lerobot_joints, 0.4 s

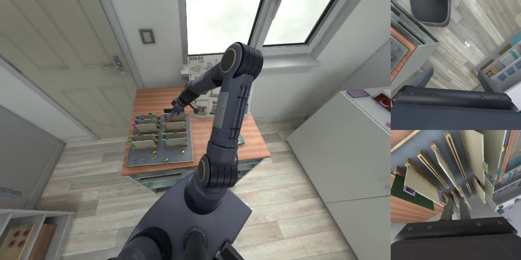R joints 40 27 12 103 23 38 -76, 481 -320 154, 37 47 -80, -49 83 26, 16. L joints 3 19 -9 82 -17 76 -8, 471 358 301, 0 0 -100, 0 100 0, 110. Torso joints 574. Base. Head -46 56. Camera 22 -52 755, 39 -40 -83, -72 -69 0
{"right_j1.pos": 40.0, "right_j2.pos": 26.9, "right_j3.pos": 12.0, "right_j4.pos": 103.3, "right_j5.pos": 22.8, "right_j6.pos": 38.1, "right_j7.pos": -76.2, "right_grip.pos": 14, "left_j1.pos": 3.4, "left_j2.pos": 19.0, "left_j3.pos": -8.7, "left_j4.pos": 82.2, "left_j5.pos": -17.4, "left_j6.pos": 75.5, "left_j7.pos": -7.7, "left_grip.pos": 100, "t1.pos": 573.6, "forward.pos": 0.0, "left.pos": 0.0, "turn_left.pos": 0.0, "pan.pos": -46.0, "tilt.pos": 55.9}

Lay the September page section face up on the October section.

{"right_j1.pos": 19.4, "right_j2.pos": 34.1, "right_j3.pos": 6.3, "right_j4.pos": 92.7, "right_j5.pos": 8.1, "right_j6.pos": 36.6, "right_j7.pos": -63.0, "right_grip.pos": 14, "left_j1.pos": 3.4, "left_j2.pos": 19.0, "left_j3.pos": -8.7, "left_j4.pos": 82.2, "left_j5.pos": -17.4, "left_j6.pos": 75.5, "left_j7.pos": -7.7, "left_grip.pos": 100, "t1.pos": 573.6, "forward.pos": 0.2, "left.pos": 0.0, "turn_left.pos": 0.0, "pan.pos": -46.0, "tilt.pos": 55.9}
